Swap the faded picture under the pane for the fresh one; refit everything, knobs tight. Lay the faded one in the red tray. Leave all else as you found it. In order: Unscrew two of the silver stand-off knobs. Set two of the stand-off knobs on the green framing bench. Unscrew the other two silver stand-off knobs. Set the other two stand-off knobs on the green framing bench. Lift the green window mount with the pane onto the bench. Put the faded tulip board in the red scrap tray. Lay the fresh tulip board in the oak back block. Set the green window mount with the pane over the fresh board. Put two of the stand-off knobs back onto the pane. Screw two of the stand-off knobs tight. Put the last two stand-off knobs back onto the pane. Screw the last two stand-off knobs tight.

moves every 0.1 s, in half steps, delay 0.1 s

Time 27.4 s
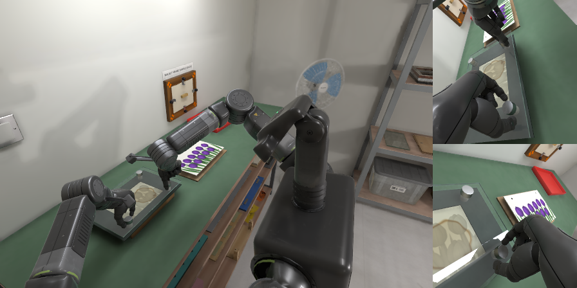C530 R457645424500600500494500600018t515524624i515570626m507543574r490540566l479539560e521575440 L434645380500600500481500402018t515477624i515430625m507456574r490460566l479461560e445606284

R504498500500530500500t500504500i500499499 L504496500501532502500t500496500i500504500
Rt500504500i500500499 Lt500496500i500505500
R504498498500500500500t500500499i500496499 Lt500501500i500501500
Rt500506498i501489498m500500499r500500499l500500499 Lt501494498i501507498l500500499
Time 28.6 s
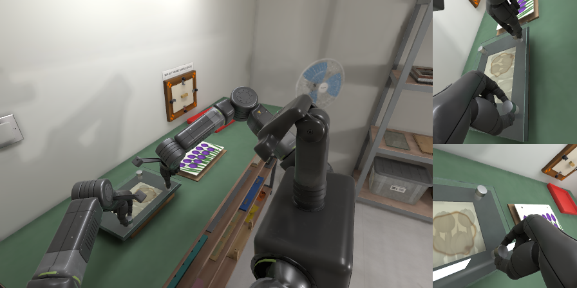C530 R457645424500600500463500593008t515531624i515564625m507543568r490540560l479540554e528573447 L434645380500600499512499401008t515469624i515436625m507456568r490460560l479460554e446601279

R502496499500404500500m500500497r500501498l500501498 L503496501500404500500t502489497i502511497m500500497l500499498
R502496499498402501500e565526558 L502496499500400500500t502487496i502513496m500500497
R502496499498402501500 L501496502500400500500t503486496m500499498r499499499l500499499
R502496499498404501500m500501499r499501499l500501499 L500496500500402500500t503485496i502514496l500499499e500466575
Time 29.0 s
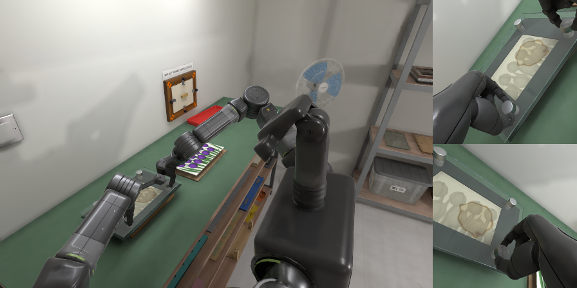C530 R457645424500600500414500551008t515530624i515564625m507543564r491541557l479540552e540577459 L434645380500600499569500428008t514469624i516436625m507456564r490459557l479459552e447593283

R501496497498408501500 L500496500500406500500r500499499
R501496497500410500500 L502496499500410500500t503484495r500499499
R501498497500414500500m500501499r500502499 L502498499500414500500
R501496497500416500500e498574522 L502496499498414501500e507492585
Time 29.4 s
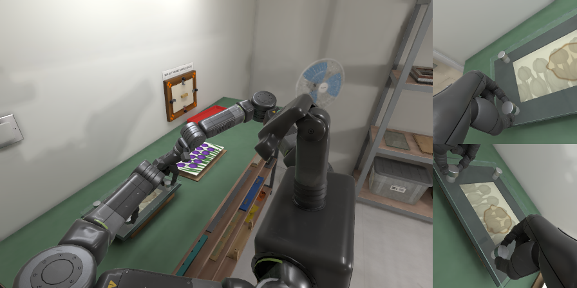C530 R457645424500600499400500497009t515530624i515564625m507544563r490541557l478541551e549584467 L434645380500600500597500477009t514470624i516437625m507455563r490458557l478458551e447588297

R501496497501412502500e479596516 L500496500498410501500e515480587
R501496497501406502500e462608505 L500498500499406498500e529462589
R502496499500406500500 L502498499499408498500t505484495i501512496r500499499e538450584
R503498496500412500500i502486496e443554478 L501496497500412500500t505485496e534464575
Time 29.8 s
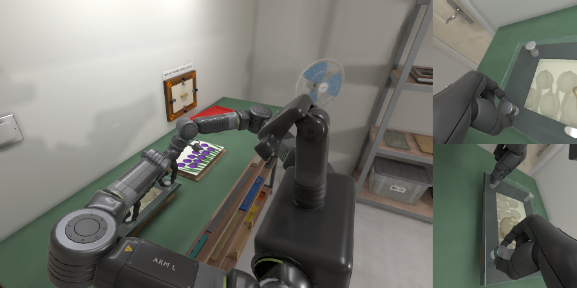C530 R457645424500600500423500436010t516530624i516563625m507545562r490543556l478541551e546601470 L434645380500600500591500542009t513470624i516437625m507455563r490458556l478458551e450584313

R503496496500434500500t500507498i501493498 L501496497500434500500t503493498i501506498
R503496496500462500500t500499500i500499500 L501496497499460498500t499500500i501500500r500501500
R501496497500484500500i500501500 L501496497501484497500t499501500i500499500
Rt500498500i500501500 Lt500501500i500499500
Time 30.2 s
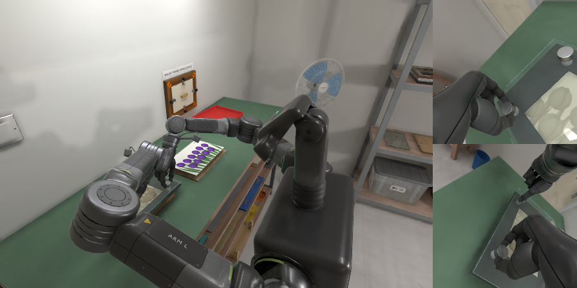C530 R457645424500600499460500408011t515529624i515564626m507545562r490543556l478541551e537609466 L434645380499600500563501578011t513471624i516436625m507455563r490457556l478458551e455580323

R502498499500518500500t500498500i500502500 L502498499501518497500t501501500i500498500
R502498499502548499500t500497500i500503500 L502498499499548498500t501503500i500497500
R502498499503576501500t500496500i500504500m500499505r500499502l500498502e549472524 L502498499500574500500t502504500i500496500m500501504r500500503l500501501e492482452
R503496496501590502500m500499506r500498506l500498505e553458522 L503498496500588500500m500500506r500501503l501502505
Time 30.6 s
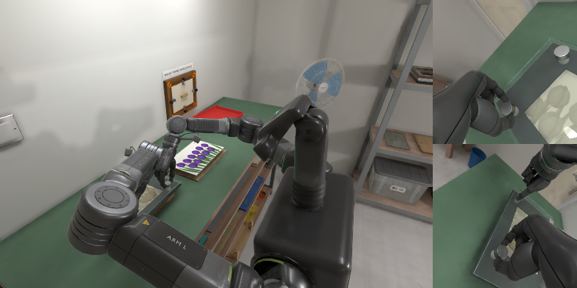C530 R457645425501600500450500414015t516526624i515567626m507545562r490543556l478541551e540608467 L434645380501600500571500570014t513474624i516433625m507455563r490458556l478458551e454580321

R503496496500594500500i500503499m499500506r500499504l500499504 L503498496500594500500m499500506r500501507l500501504
R501498497500594500500m499500506r500497504 L503498496500594500500m499500506l500501502
R498498496500592500500i500501500m500499505r500498504l501500502e509454495 L501498497502592499500t501500500m500500502r500500503l500500502e487506416
R500496496498592501500e495446487 L501498497502590499500m500500502r500500502
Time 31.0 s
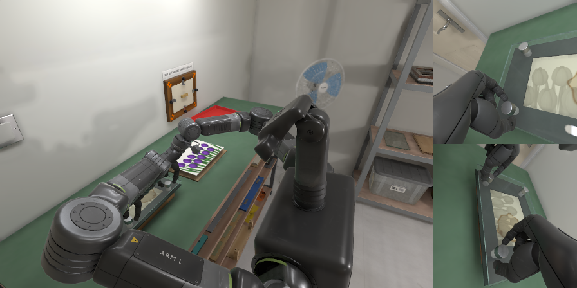C530 R458645425501600500409501459019t515523624i515570625m506544570r490541561l478540555e548600470 L434645380500600499599500515019t514477624i516430625m506456570r490459563l478460555e452578307

R500496496498592501500m500500502l500500502 L501498497500592500500m500500502r500500502
R501498497500594500500i500499500r500501501l500500502 L501498497500592500500r500500502l500500502e492526418
R499498498502596499500r500501501 L499498498500594500500m500500502
R500496500500598500500r500501501l500500502e437466454 L501498497502596499500i499500500e500524436
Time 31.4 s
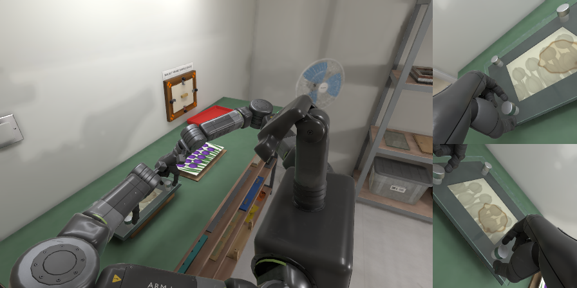C530 R457645424500600499402501521019t515523624i515571625m506543574r490540565l478539558e545591467 L434645380500600499589499454019t515477624i516430625m506456573r490459565l478460557e450581291

R502498499500598500500r500500501 L501500497502596499500l501500501
R502496499500592500500 L499496498502590499500
R502498499502588499500l501500500e433486443 L500498500502588499500
R502498499502590499500 L501498502500590500500l500501501e482572496
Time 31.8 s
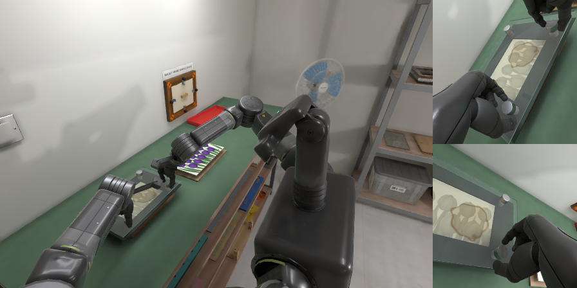C530 R457645424499600499434500576019t515523624i515571625m506543574r490540566l478539560e533586458 L434645380500600499543499410019t515477624i515430625m506456574r490459565l479460559e449587280

R502498499500594500500e438488436 L503498501500594500500e477592517
R502498499500596500500t500502500i500497500e443476428 L504498498500596500500t500497500i500502500e477600537
R502498499500592500500t500504500i500495500 L504498498500592500500t500495500i500505500
R504498498500580500500i500495500e461490444 L504500500501580502500
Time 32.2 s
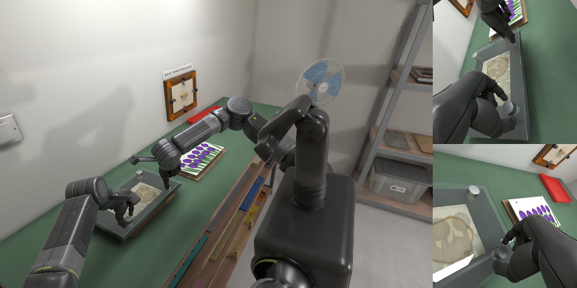C530 R457645424499600500492500600018t515524624i515570625m506543574r490540566l479539560e521582446 L434644380500600499483499402018t515476624i515430625m506456574r490459566l479461560e446603282

R504498500500550500500t500504500i500495500 L504496503503552501500t500496500i500505500
Rt500503500i500499500 Lt500496500i500499500
Rt500503500 Lt500501500i500501500
Rt499501500 L503498501498500501500t500495498i501507498m500500499l500500499
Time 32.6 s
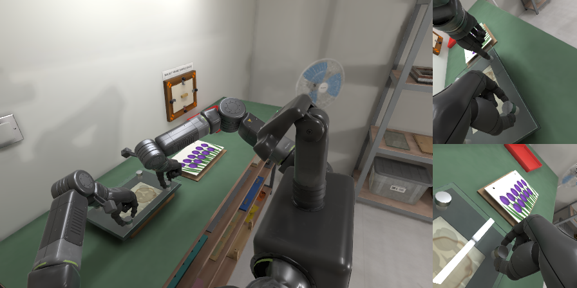C530 R457645424499600500529500596012t516528624i515566626m506543574r490540566l479539559e516581439 L434645380500600501447501415011t515472624i515434626m506456574r490459566l479461560e444608289

Rt500504499i501492498 L503498501t501489497i502513497m500500497r500500497l501500497
Rt500509497i501486496m500500497r500500497l500500497 Lt501485496i502516495
R503498501500484500500t501514496i502482495 L502496499500484500500m500500497r500500497l501499497
R503498501500456500500i502484495m500500497r500500497 L502496499500456500500m500500497r500500497l501500497
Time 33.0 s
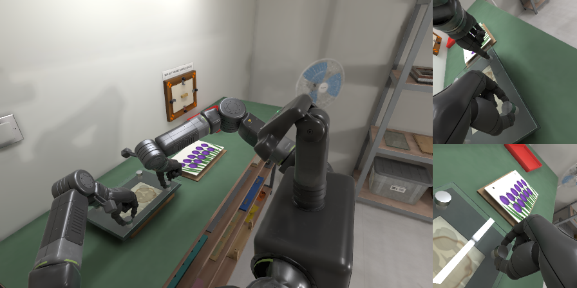C530 R457645424500600500529500596010t516530624i515565625m506544573r490540565l479539559e516581439 L434645380500600500447500415009t515470624i515436625m506456572r490459563l479461557e444608290

R502496499498428501500m500500497r500500497l501500498e534484534 L502496499501428502500m500500497l500500498
R502496499498412501500t501514496m500500497r500500497l501501498 L502496499499412503500t502486496m500500497r500500497l500500498e511462449
R502498499500406500500m500500497r500500497l501501498 L502496499501406502500m500500497l500500498
R502498499500406500500m500500497r500500497l500500498 L500496500500404500500m500500497r500499497l500499498
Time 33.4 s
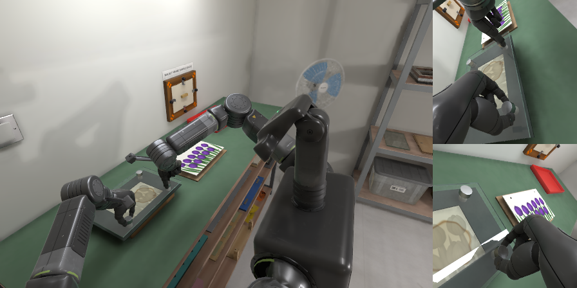C530 R457645424500600500488500599009t516530624i515564625m506544569r490540561l479540555e523579445 L434645380500600499486499401009t515470624i515436625m507456568r490460560l479461554e446604282

R502496499500408500500e563504557 L500496500500406500500e510452497
R502496499498406501500m500500497r500501498l500500498 L500496500500404500500m500500497l500499499e508444514
R502498499498402501500 L502496499500402500500r499499499l500499499
R502498499500402500500e567532557 L502496499500400500500
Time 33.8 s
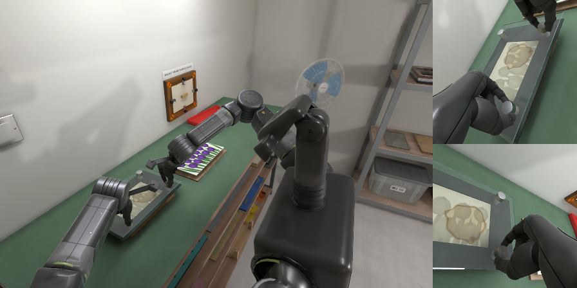C530 R457645424500600500431500572009t516530624i515563625m507544566r491540558l479540553e535579456 L434645380500600499548499412009t516470624i515436625m507456565r491459557l479460552e447595280

R504498498500400500500m500501498r499501499l500501499e564526547 L502496499500400500500
R504498498500402500500e553520535 L502496499501402502500m500499499r500499499l500499499
R502498499498406501500 L502496499501404502500
R502498499498410501500r500501499l500501499 L502496499500408500500
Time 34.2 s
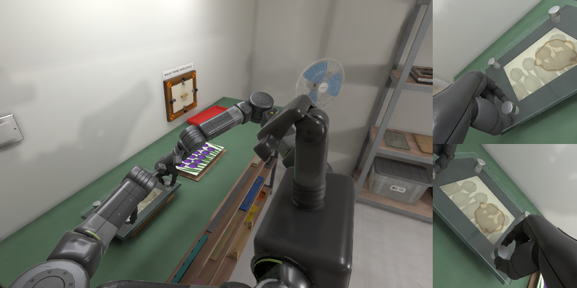C530 R457645424500600500402500521009t516530624i515563625m507544563r490541557l479541552e546584465 L434645380501600500588499453009t516470624i515437625m507456563r490458557l478459551e448588291

R502498499498412501500 L500496500500412500500e510488586
R501498497500412500500e488580516 L499496498500412500500
R501496497500406500500e467600506 L501496497500406500500e520482587
R502496499500404500500e453596493 L501496497499406498500e530466586
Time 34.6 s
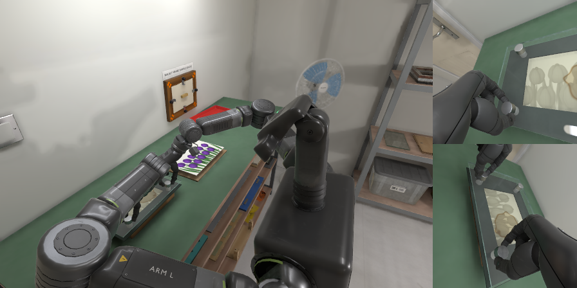C530 R457645424500600500408500461010t516530624i515563625m507545563r490542556l478542551e548595470 L434645380500600500599500514009t515470624i515437625m507455562r490457556l478458551e449585307

R502498499500410500500 L501496497500410500500e533468578
R504498498501424502500t500509498i502491498r500501500 L501496497500424500500t501490498i501509498
R503496496501452502500t500502500i501498500r500501500 L501496497500452500500t500498500i500502500
R501496497500476500500t500499500i500501500r500499500 L501496497500478500500t500501500i500499500
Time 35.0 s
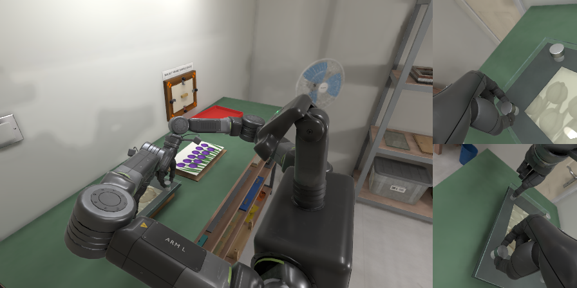C530 R457645424500600499452500412010t516530624i515564625m507545563r490542556l478542551e539608467 L434645380500600500569500573010t515470624i515437625m507455562r490457556l478458551e454581322

R501498497502492499500t500498500r500499500 L504496498500494500500t501501500
R502498499502506499500t500498500i500501500 L502498499500508500500t501501499i500498499
R502498499502536499500t500498500i500502500 L501498497500536500500t501502500i500498500
R502498499500564500500t500497500i500503500 L501498497500564500500t500503500i500497500
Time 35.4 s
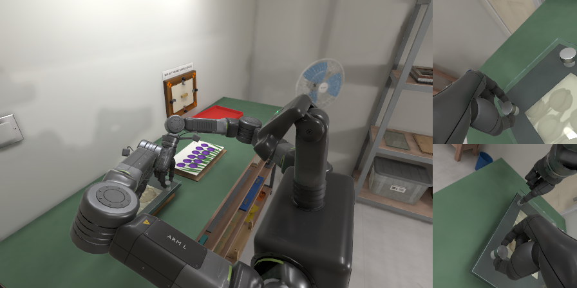C530 R457645424500600500460500408013t516527624i515566625m507545563r490542556l478542551e537609466 L434645380500600500562500578013t514472624i515434625m507455562r490457556l478458551e454581323

R503498496501586502500e553466523 L503496496500586500500t500503500m500501502r500501502l500501501e490484439
R503496496501592502500t500498500i500502500m500499504r500499502l500499503 L504498498500594500500t500503500i500498500m500501506r500503503
R501496497500596500500m500499506 L501498497500596500500r500502506l501502505
R500498496500596500500t499499500i500501500m500500506r500499506l501497504 L501500497502594499500i500499500m500500506r500500504l501501503e487504416
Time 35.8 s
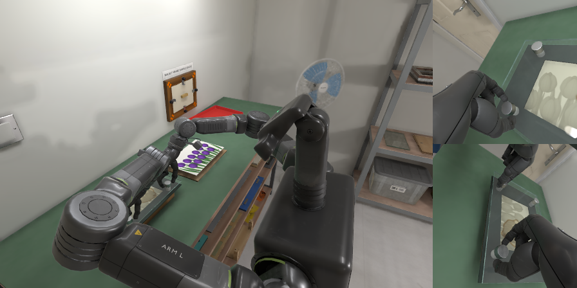C530 R457645425500600500420500440017t516524624i515569625m507544564r490541557l478542551e547603470 L434644380500600499593500537017t514476624i515431625m507456565r490459558l478459551e452579313

R498498496500594500500i500501500m500500506r500499504l501498504e500450491 L499498498502592499500m500500503r500500503l501501506
R501496497500596500500m500500502l500500503 L501498497500594500500m500500502r500500502
R502496499500598500500m500500502r500500502l500500503e465454473 L501496497500596500500m500500502r500500502l500501504
R501498497501598502500m500500502r500500502 L501498497500596500500r500500502e494532421
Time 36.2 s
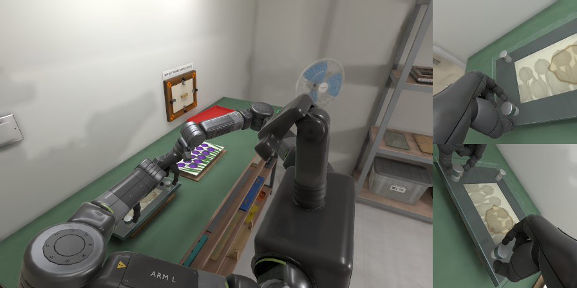C530 R457645425501600500400501500018t515524624i515570625m507544571r490540562l479539556e547594469 L434645380500600499596500473019t515477624i515430625m507456570r490460563l479461558e450580296

R499498498501598502500r500500502 L501500497502598499500m499500502r500500502e499528430
R499496498500598500500m500500502r500500502l500500501 L501498497502598499500m499500502r500500502
R502498499500594500500 L501498497502592499500m500500502
R502498499500592500500r500500502e432486446 L500498500502590499500
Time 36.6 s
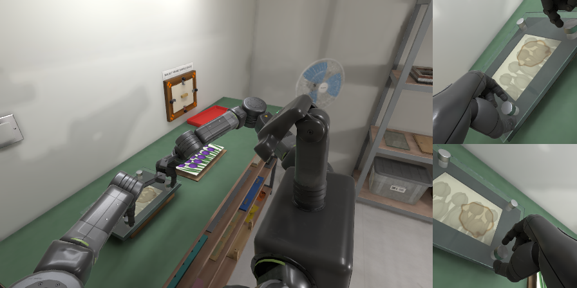C530 R457645424500600500421500561019t515524624i515570625m507544573r490540564l478539559e537588462 L434645380500600499559499419019t515477624i515430625m506456573r490460565l478461560e449586282

R502498499499590498500 L500498500500590500500m500500501e486560491
R502498499499594498500e436490437 L501496502501592502500e480584513
R504502498499596498500t500502500i500498500e442478429 L502500499500596500500t501498500e476604536
R502496499502590499500t500505500i500495500e452474433 L502498499500592500500t501495500i500504500
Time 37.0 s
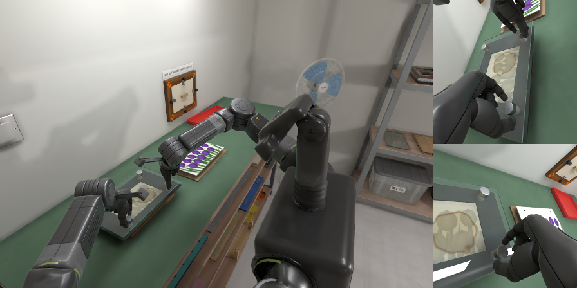C530 R457644424499600499465500594019t515524624i515570625m507544574r490540566l478539559e524586451 L434644380500600499510500400019t515477624i515430625m506457574r490460566l478461560e447598280

R504498500502582499500i500495500e459478436 L504500498500584500500t500495500
R504496500500556500500t500504500i500495500 L505494502501558502500t500496500i500504500e494520544
Rt500504500i500499500e489492479 L505496502t500496500i500499500
R503498501500506500500t500504500 L503500501500506500500t500496500
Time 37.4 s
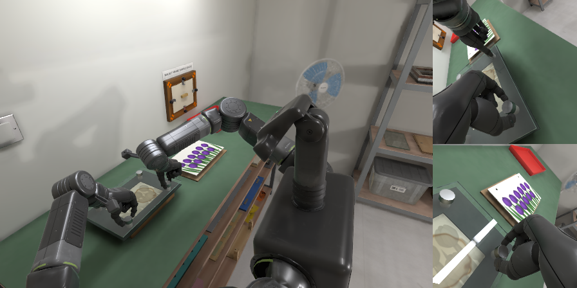C530 R457645424500600500527500596012t515528624i515566626m507544574r490540566l478539559e517581439 L434644380500600500449500414012t515472624i515433625m506457574r490460566l478461560e444608289

R502496499500500500500t500504499i500494499 Lt500497499i500504499
Rt501509497i502487497m500500498r500500498l501500498 Lt501491497i501511497m500500497r500500498l501499498
R503498501500496500500t501514495i502482494m500500497r500500497 L503498501500496500500t501486496i502516496r500500497
R503498501500472500500m500500497l501501497 L503498501498472501500t501486496m500500497r500500497l501500497
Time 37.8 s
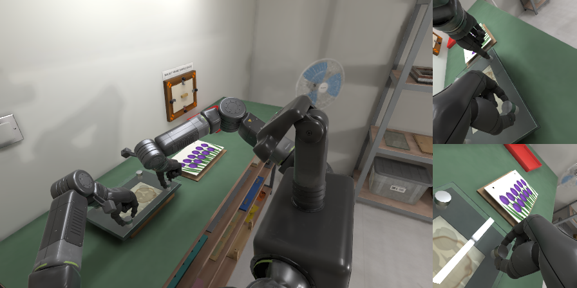C530 R457645424500600500529500596010t515530624i515566626m507544573r490540566l479539559e516581438 L434645380500600500447500415010t515470624i515434625m506456573r490460565l479461559e444609290

R503498501498444501500t501515496i503483495m500500497r500500497 L502496499499444503500m500500497r500500497l501500497
R502498499498420501500m500500497r500500497l500500498e542484543 L502496499499420503500t501485495m500500497r500500497e510466447
R502498499500410500500m500500497r500500497l500500498 L502496499501410502500m500500497r500500497l500500498
R503498501500406500500t500510497i501488496m500500497r500500497l500500498 L503496501502406499500t501486496m500500497r500500497l500500498e512448468
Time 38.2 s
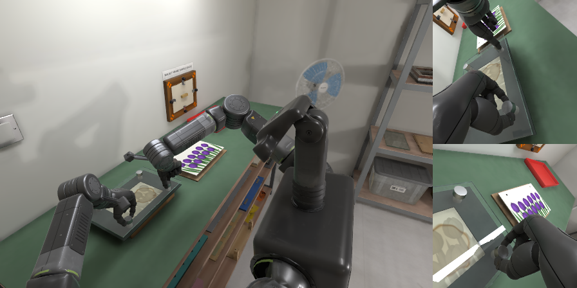C530 R457645424500600500497500600009t516530624i516564626m507544569r491540562l479540555e521579443 L434645380499600499477499403009t515469624i516435625m506456569r490460561l479461555e445606283

R503498501500406500500t499506499i500492498m500500497r500500497l500501498 L503498501502406499500
R503498501498406501500i501492498m500500497r499501498l500501498e567508562 L501496502500406500500m500500497r500499497l500499498
R503498501498404501500t500509498i502490498m500501498 L501496502500404500500e503456523
R503498501498404501500t500510497i502489497m500501498r500501499l500501499 L501496502500400500500
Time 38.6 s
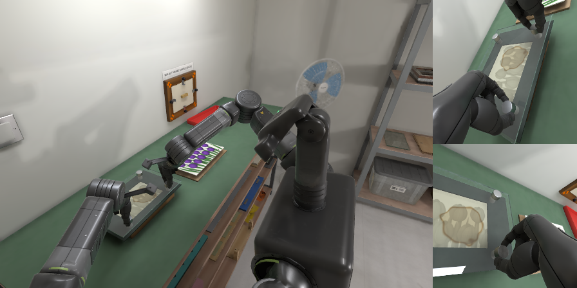C530 R457645424500600500444500583010t516529624i515565626m507544566r491540558l479540553e533579455 L434645380500600500531500405009t515469624i516435625m506456566r490460559l479460553e447597279

R502498499500402500500t500512496i502487496r500501499l500501499 L500496500500400500500m500499498r499499499l500499499e500460559
R502498499501402502500t500513496i502485495r500501499e556526540 L500496500500400500500
R503498501499404503500t500515496i503484495r500501499 L500496500500402500500
R502498499498408501500t499513496i502486496r500501499 L500496500500406500500t502485495r500498499l500499499
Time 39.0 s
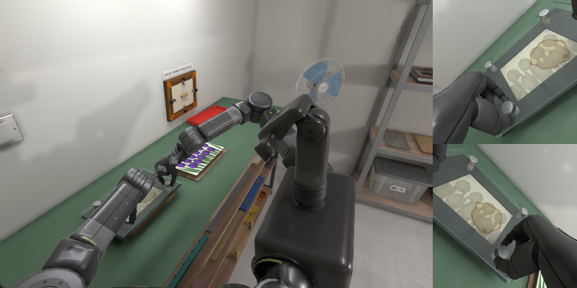C530 R457645424501600500403501523010t516530624i515564625m507545563r490541557l478542552e545584464 L434645380501600500588499452009t515470624i516436625m506455563r490458557l478459552e447589289

R502498499500412500500t499514496i502485495r500501499 L500496500498410501500e504482584
R501498497500412500500t499515496i502484495r499501499e498564517 L502498499498412501500
R499498498500410500500t500515495e480592513 L502498499500408500500e514480585
R500498500500406500500e462604502 L502498499499406498500e528466585
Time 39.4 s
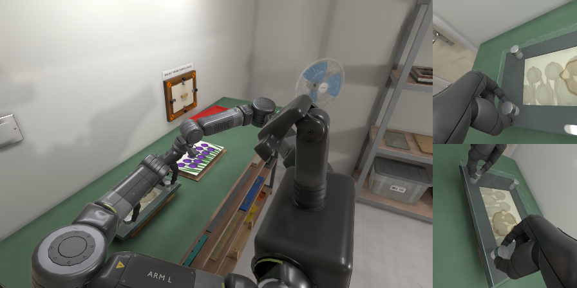C530 R457645424501600500407501462010t516530624i515564625m507545563r490542556l478542551e549592469 L434645380500600500599500512010t515470624i516436625m506455563r490457556l478458551e448586305

R502498499500406500500t500516495r500501500 L501496497499408498500e538452584
R502498499500414500500t499515495 L501496497500414500500t503486496i502511497e537462573
R501496497500436500500t499507498i501493498 L501496497500434500500t501493499i500505499
R501498497500462500500t500499500i500499500r500499500 L501496497499462498500t500499500i499500500
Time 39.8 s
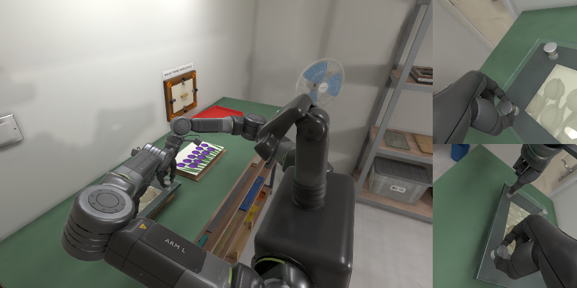C530 R457645424501600500446500416009t516530624i515564625m507545563r490543556l478542551e541607468 L434645380500600500574500567010t514470624i516436625m506455563r490457556l478458551e454579320

R501498497501484502500t500499500i500501500 L501498497501484497500t500501500i500499500
Rt499498500i500501500 Lt501501500i501499500
R503498496502516499500t499498500i500502500 L502498499502518499500t501501500i500498500
R502498499502548499500t500497500i500503500 L502498499500548500500t501502500i500497500
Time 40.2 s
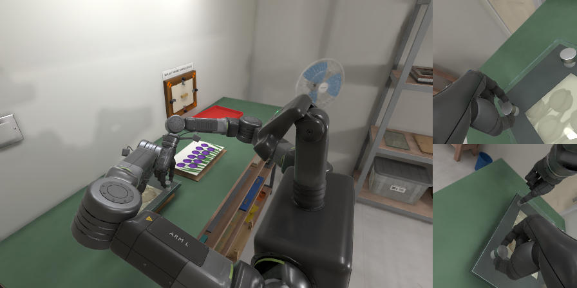C530 R457645424500600499462499408013t516528624i515566626m507545563r490542556l478542551e538608466 L434644380500600500561500579013t514473624i516434625m506455563r490457556l478458551e456579324

R502496499502576499500t500496500i500504500m500501503r500499504l500500502e546478523 L501498497500576500500
R503496496500590500500t499497500m499500506l501498505e550462521 L503498496500590500500t500503500m500501504r500501502l500501501
R503496496500594500500m499500506r500498504l500499503 L503498496500596500500i499499500m500501506r500502506l501503503
R501498497500596500500m500499504r500499505l500498504 L501498497500596500500i499499500m500500506r500501504l501502506e487496416
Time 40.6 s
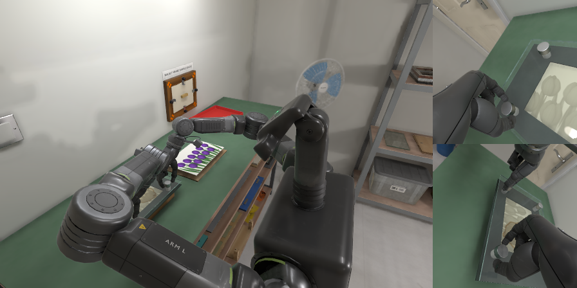C530 R457645425501600500426501432018t516524624i515570626m507545566r490541559l478541554e545604470 L434645380500600500589500546016t514475624i516431625m506456564r490457556l478458551e454577315

R500498496500596500500m500500502l500499504 L501498497502594499500m500500506r500503504l500501504
R500496496498594501500m500500502r500501503l501499503e492448486 L501498497502592499500t501501500i500499500m500500502r500502504l500500502
R500496496501594502500m500500502r500500502 L501498497500594500500m500500502l500500502e489522413
R500496500501594502500m500500502r500500502l501500501 L501498497500592500500m500500502r500500502
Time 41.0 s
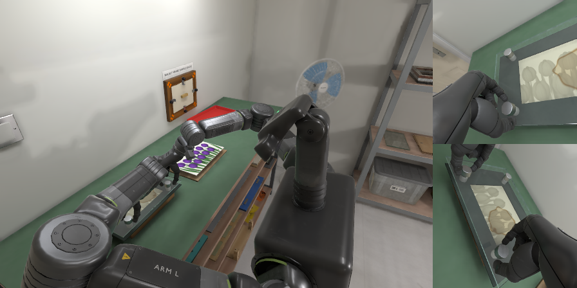C530 R458645424501600500402501483019t515524624i515570626m506544570r490540564l478539558e548595469 L434644380500600500600500491018t514476624i515430625m506456571r490460562l478460556e451578298

R499498498500596500500m500500502 L501498497500594500500r500500502e497524427
R500498500500596500500 L502500499502592499500m500500502l501500502
R501498497500594500500m500500502e432472450 L502498499502592499500m500500502r500499501e499528451
R502498499500590500500 L502498499502588499500
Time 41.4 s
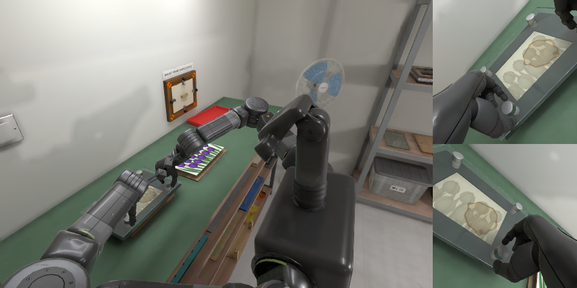C530 R457645424500600500414500552019t515524624i515570626m506544573r490540566l479539559e539588463 L434644380500600499569500427019t515477624i515430625m507457573r490460565l478460558e450583284

R502498499500588500500m500499501 L500498500500586500500
R502496499500588500500 L500498500500588500500e480580493
R502498499499590498500e440490439 L500498500500592500500e475602513
R502500499499594498500t500502500i500496499e443474428 L501498497500596500500t500498500i500502500e476608536
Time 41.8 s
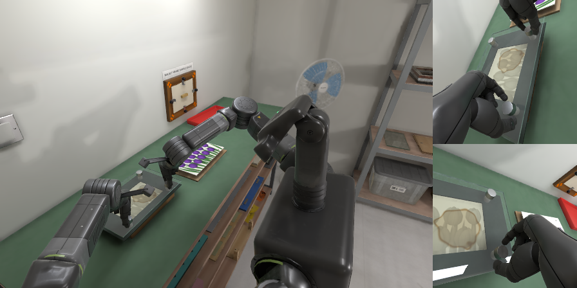C530 R457644424499600500459500591018t515524624i515570626m507543574r490540566l479539559e527585453 L434644380500600499516499401018t515477624i515430625m507457574r490460566l479460559e448593279

R502500499502590499500t500504500i500493499e450480432 L504498498500592500500t500495500i500504500
R502496499502582499500t500504500e459488440 L504498500501582502500i500505500
R504496500500552500500t500504500i500496500 L504496503503554501500t500496500i500505500
R504496500500522500500t500503500i500502500 Lt500496500i500499500
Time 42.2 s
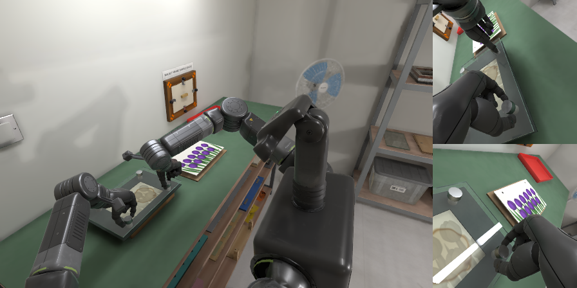C530 R457645424500600500520500598013t515527624i515566625m507543574r490540566l479539559e517582441 L434645380500600500456500410013t515473624i515432625m507457574r490460566l479460559e444608287

Rt500503500i500502500 Lt500496500i500499500
Rt500501500i500497500 Lt500496499i501506499
Rt500507498i501490498m500500498r500500498l500500499 Lt501491497i502513497m500500497r500500497l500500498
R502500504498486501500t501512496i502484496m500500497r500500497l500500497 L503498501498486501500t501486495i502517495
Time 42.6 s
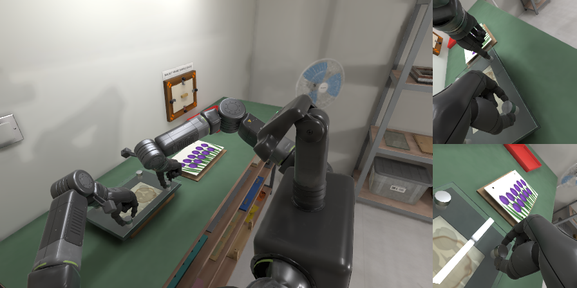C530 R457644424500600500529500596011t515529624i515567626m507543574r490540566l479539559e516582439 L434644380500600501447501415010t515470625i515433626m507457574r490460566l479460559e444608289

R503500501498458501500t501514496i503484495m500500497r500500497 L503498501498458501500m500500497r500500497l501500497
R503496501500430500500t501514496m500500497r500500497l501500497e536480533 L502498499498432501500t501485496m500500497r500500497
R502496499501414502500t501515496m500500497r500500497 L502498499501414502500m500500497r500500497l501500498e511466449
R502498499500408500500m500500497r500500497l501501498 L502496499501408502500t503485496m500500497r500500497l500500498
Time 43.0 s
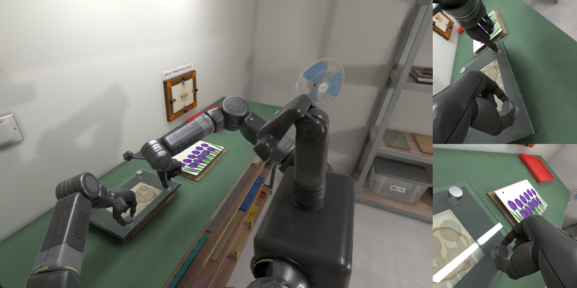C530 R457645424500600500504500600008t516530624i516564625m507543570r490540563l479539556e520580443 L434645380500600499470499405009t514470624i515436625m507456570r490460562l479460556e445607285

R503498501498406501500m500500497r500500497l500500498 L502496499500406500500
R501498502498406501500 L503498501500406500500m500500497r500499497l500500498
R500498500498406501500m500500497r500501497l500500498e565512558 L503498501500404500500e507450512
R502498499500404500500 L503498501500402500500m500500497l500499498
